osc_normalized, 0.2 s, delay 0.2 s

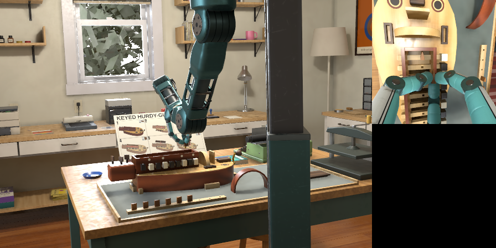R 268 -435 191, -29 5 -96, -1 100 6, 4, tips 0 -11 151, 9 5 151, -8 5 151. Base. Camera -16 1230 503, 16 -98 -14, -99 -16 -3

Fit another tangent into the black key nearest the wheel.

[0.004, -0.011, -0.109, 0.003, 0.002, 0.000, 1.00, 0.000, 0.000, 0.000, 0.000, 0.000, 0.000, 0.000, 0.000, 0.000, 0.000, 0.000, 0.000]
